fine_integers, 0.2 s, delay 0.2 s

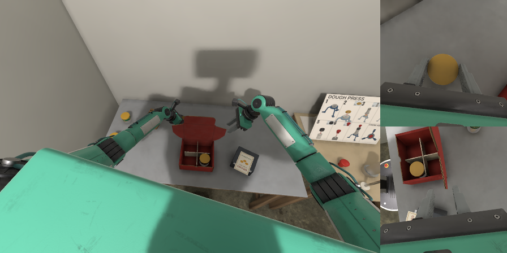R 627 -35 230, -10 47 -88, 98 20 -1, 34. L 720 244 71, 52 -42 -75, -62 -78 1, 57. Base. Camera 126 21 916, 54 17 -83, 29 -96 0
62662,-3546,22973,-17208,-21042,-4279,3420,72001,24367,7146,25815,-8963,9787,5740,0,0,0

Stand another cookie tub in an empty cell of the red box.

62569,-3487,23049,-17212,-21048,-4287,3420,66098,29649,13092,25928,-8876,9800,5388,7,2,4
